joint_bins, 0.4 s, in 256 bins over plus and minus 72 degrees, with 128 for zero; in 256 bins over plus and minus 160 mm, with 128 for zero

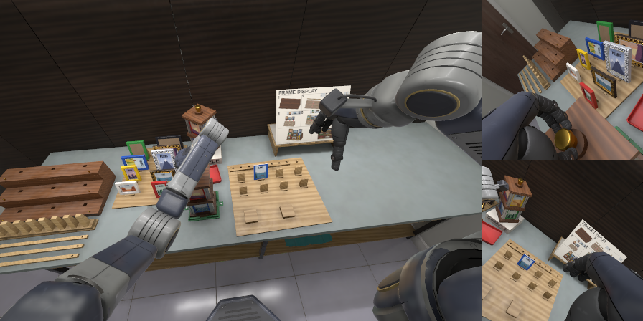R joints 70 94 -52 123 85 -97 51, 401 -242 567, 0 0 -100, 100 0 0, 96, tips 15 -12 123, 21 106 124, 4 106 125, -13 107 122, -28 104 102. L joints -12 51 -22 54 -20 -110 97, 589 122 302, 1 0 -100, -22 -98 0, 24, tips 17 -28 124, 25 -67 125, 6 -69 125, -10 -41 57, -22 -41 51. Torso joints 811. Base. Head -7 48. Camera 115 -14 870, 66 -8 -75, -12 -99 0

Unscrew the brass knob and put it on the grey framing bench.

128 128 128 127 128 128 127 255 128 128 128 128 128 128 128 128 128 128 128 128 128 128 128 130 126 126 132 128 131 121 44 127 130 128 128 127 128 128 127 128 128 128 128 128 128 128 128 128 128 128 128 128
